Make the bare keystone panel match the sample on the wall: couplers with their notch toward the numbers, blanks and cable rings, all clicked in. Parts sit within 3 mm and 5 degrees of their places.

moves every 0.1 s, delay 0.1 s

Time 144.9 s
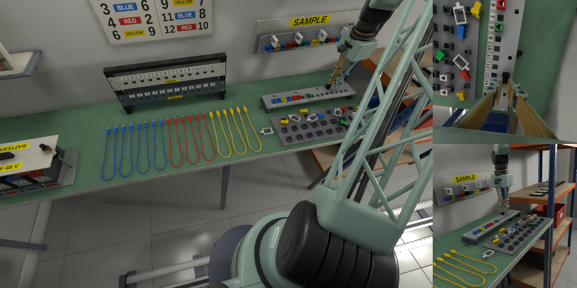C558 R649666450504600500478500598018e607501372

hold
hold
R499496500500500499500
R498487499501500498500
R492480498501500495505
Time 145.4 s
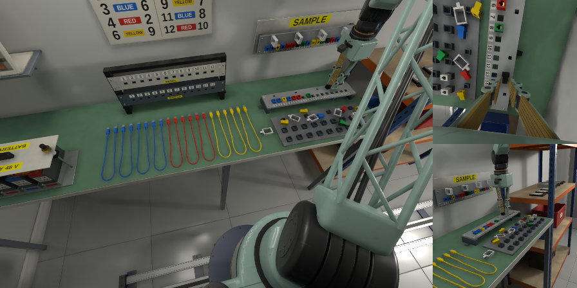C558 R648665450505600501478500598025e606501372

R484478496502500490500
R475482494503500486500
R471485493503500484500
R476495495502500487500
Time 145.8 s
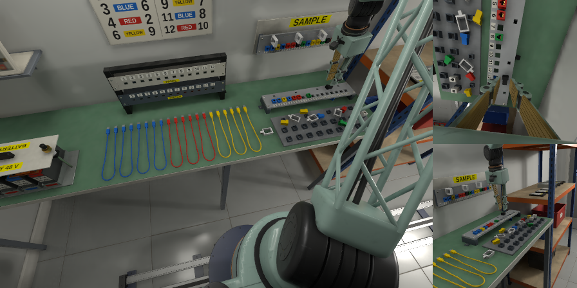C558 R641656448520598505478499598030e596491367

R487507498501499492500
R497511500
R499507500499500499500
hold
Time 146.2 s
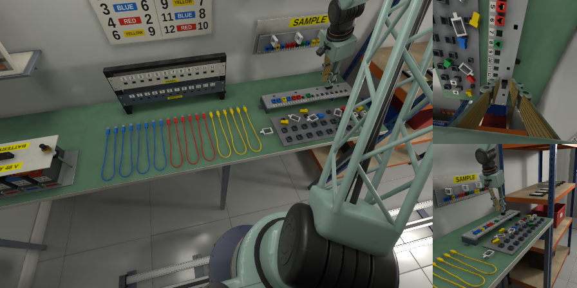C558 R636658447530595508477499597030e587488368

hold
hold
R503504501500499501500
R505509501
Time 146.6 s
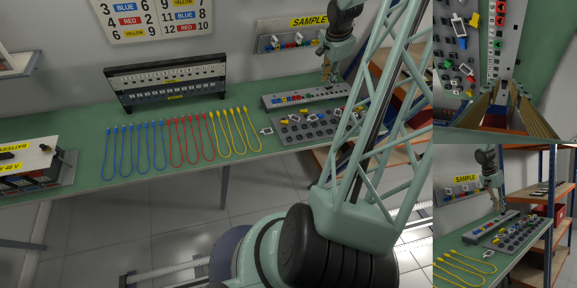C558 R636658447530595507477500597030e587488368

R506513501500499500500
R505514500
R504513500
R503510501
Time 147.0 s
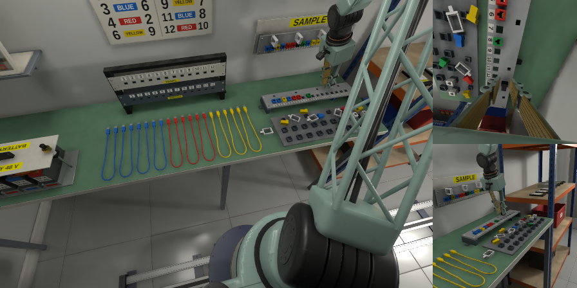C558 R638664447530595507476500597030e589491371

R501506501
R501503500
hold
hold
